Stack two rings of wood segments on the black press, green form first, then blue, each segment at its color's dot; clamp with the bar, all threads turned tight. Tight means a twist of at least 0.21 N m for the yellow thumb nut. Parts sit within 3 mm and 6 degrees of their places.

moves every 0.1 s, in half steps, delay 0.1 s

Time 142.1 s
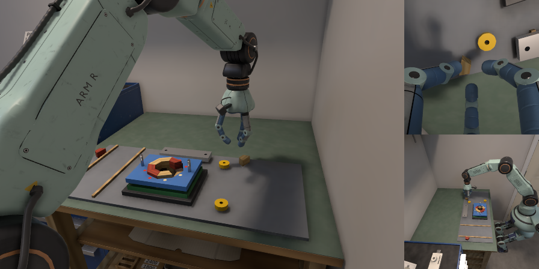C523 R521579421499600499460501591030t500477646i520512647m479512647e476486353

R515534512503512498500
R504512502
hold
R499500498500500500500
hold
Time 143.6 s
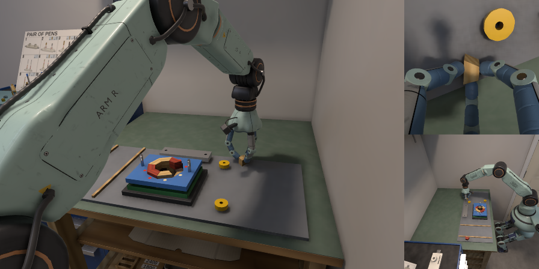C523 R525593424500600500472500596022t500481647i517510647m484509647e481494359

R500500500
R500494500t500505498m504498499
R499466498i496496498m503498499
R491434494
R461418478
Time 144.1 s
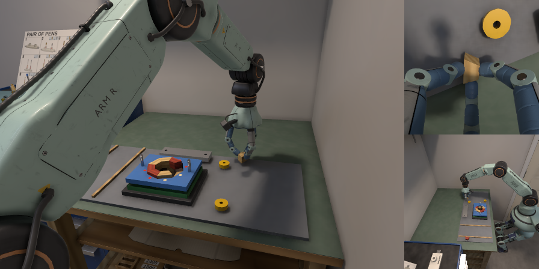C523 R525588424500600500472500596019t500482647i515510646m486508646e480493358

R429416459500498500500
R407430444498494501500
R396448438498492501500i496495498
R390464436497490499500
R388476433497490499500
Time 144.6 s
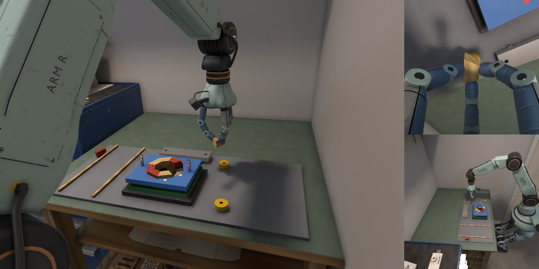C523 R503570411501600501468499595019t500482647i516510646m486508646e466473343

R389494432498488501500
R397514436498488501500
R428538457497492502500
R461552478497494502500i496494498m502498499
R486538493
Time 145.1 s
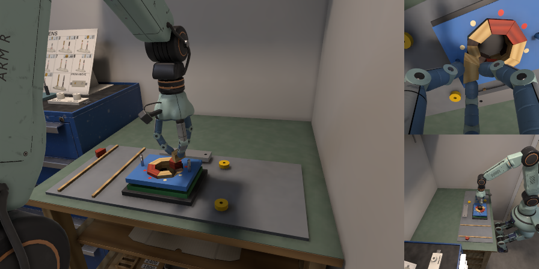C523 R478574396501600500459501591019t500481647i516509646m486508646e454463328

hold
R499500498501500502500
hold
hold
R504504502501504502500
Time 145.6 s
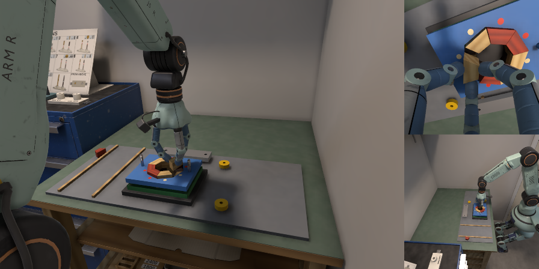C523 R477577395500600500458500591019t500481647i516509647m486508646e454463329

R505510504501506502500
R500514500
R492516496
R492514496
R498512497
